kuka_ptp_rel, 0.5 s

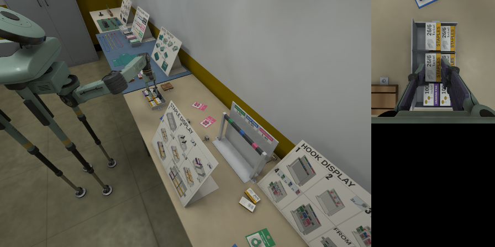R joints 28 114 -93 105 -79 97 145, 688 134 55, 12 -32 -94, -94 -35 0, 35. Torso joints 619. Base. Camera 799 -942 847, 8 68 -73, 99 -13 -2

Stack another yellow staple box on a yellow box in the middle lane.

PTP_REL {A1 -0.16, A2 -0.16, A3 -0.34, A4 -0.06, A5 -0.09, A6 -0.12, A7 0.50}
GRIP(50.1)
